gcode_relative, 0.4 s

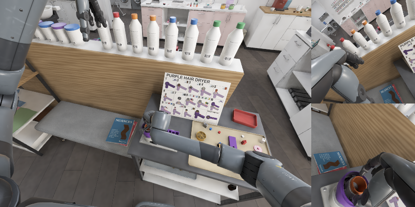R 520 86 986, 2 2 -100, 87 49 3, 29, tips 17 15 123, 26 78 125, 6 43 72, -13 41 62. L 562 251 1471, 0 0 -100, -100 0 0, 96, tips 17 13 122, 29 -106 123, 6 -107 125, -18 -107 121. Base. Camera 128 8 1625, 66 7 -75, 10 -99 0

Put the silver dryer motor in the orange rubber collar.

T1 G91 G1 X-9.7 Y-49.5 Z24.1 A0.0 B-0.1 C-4.5 S27.6
T1 M100 (thumb) -0.1 1.5 0.0
T1 M100 (index) 0.4 -2.5 -0.5
T1 M100 (middle) 0.0 0.3 1.0
T1 M100 (ring) 0.1 -0.3 1.2
